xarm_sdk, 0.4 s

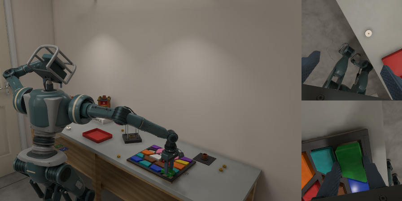R 84 -758 43, -1 1 -100, -95 33 1, 39. L 369 287 374, 0 -1 -100, 46 -89 1, 110. Base. Camera -1044 -1010 764, 92 31 -26, 33 -94 4
right.set_servo_cartesian([84.4, -758.4, 43.4, 179.5, 0.5, -109.0])
right.set_gripper_position(303)
left.set_servo_cartesian([369.2, 287.4, 373.5, 179.7, 0.2, 27.4])
left.set_gripper_position(850)
base.move(0.0, 0.0, 0.0)

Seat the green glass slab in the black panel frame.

right.set_servo_cartesian([82.7, -756.8, 40.6, 179.5, 0.6, -109.7])
right.set_gripper_position(229)
left.set_servo_cartesian([369.2, 287.5, 373.5, 179.7, 0.2, 27.4])
